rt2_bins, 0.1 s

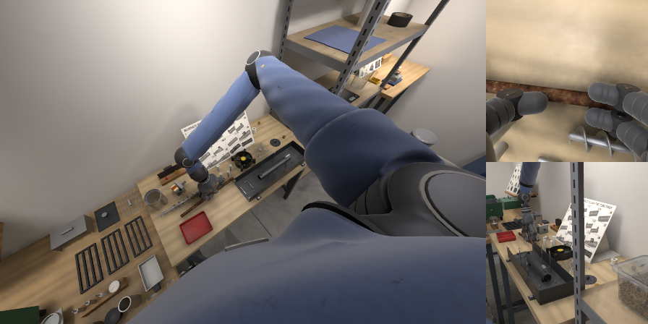R 558 -48 857, 5 -18 -98, -28 94 -18, 41, tips 0 -32 159, 15 31 161, -15 31 161. Base. Head -24 55. Camera 124 -33 1726, 52 -23 -82, -41 -91 0

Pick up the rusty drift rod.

0 131 120 128 128 128 128 189 128 128 128 128 128 128 128 127 128 128 128 128 128 128
